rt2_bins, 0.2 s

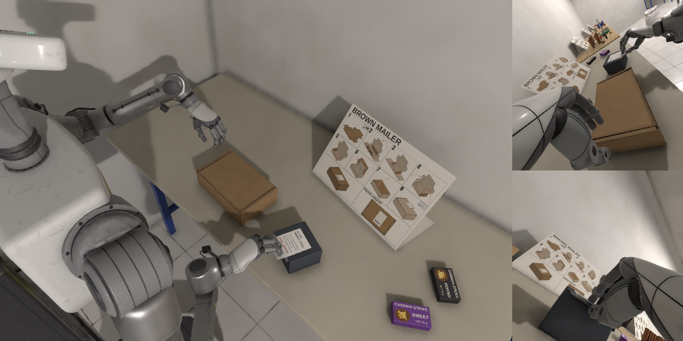R 458 -188 931, 76 -33 -57, 52 -22 82, 1, tips 17 42 134, 25 59 136, 7 60 135, -11 57 132. L 586 249 1005, 2 -9 -100, -27 96 -9, 39, tips 14 -23 134, 25 -78 135, 6 -78 136, -11 -79 132. Base. Camera 27 -559 1890, 47 49 -73, 70 -71 -1

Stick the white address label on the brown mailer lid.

0 121 131 140 128 128 128 255 128 128 128 128 128 128 128 128 128 128 128 128 128 128 128 128 128 128 159 128 128 128 128 128 128 128 128 128 128 128 128 128 128 128
